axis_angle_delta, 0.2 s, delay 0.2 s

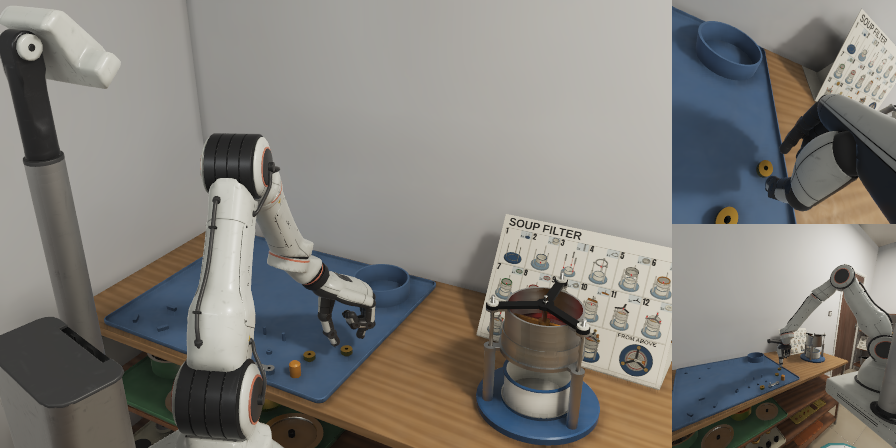R 587 252 63, 0 -1 -100, 94 -33 0, 25, tips 22 34 177, 21 99 178, 9 62 105, -14 57 94, -30 56 85. Base. Camera -442 -795 1036, 63 65 -42, 71 -71 -4

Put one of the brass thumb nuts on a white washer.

position: 0.2 0.5 -3.3; rotation: 0.25 -0.95 0.21 0.2; gripper: 2.4; thumb: 0.0 0.1 0.0; index: 0.0 0.0 0.0; middle: 0.0 0.0 0.0; ring: -0.1 0.0 0.0; little: 0.0 0.0 0.0
base: 0.0 0.0 0.0
